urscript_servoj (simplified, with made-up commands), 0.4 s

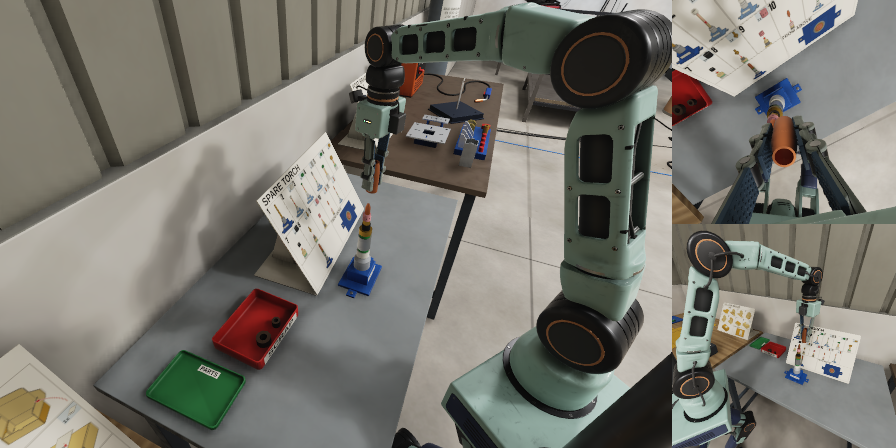R joints -11 16 -3 88 1 76 -16, 507 67 306, 1 0 -100, 39 -92 1, 26. Torso joints 303. Base. Camera -54 491 721, 68 -40 -62, -49 -87 3
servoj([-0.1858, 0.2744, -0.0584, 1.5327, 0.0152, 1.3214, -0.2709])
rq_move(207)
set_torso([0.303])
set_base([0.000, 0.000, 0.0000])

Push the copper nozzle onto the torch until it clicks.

servoj([-0.2139, 0.2461, -0.0429, 1.6197, 0.0141, 1.2689, -0.2296])
rq_move(224)
set_base([0.000, 0.000, -0.0004])
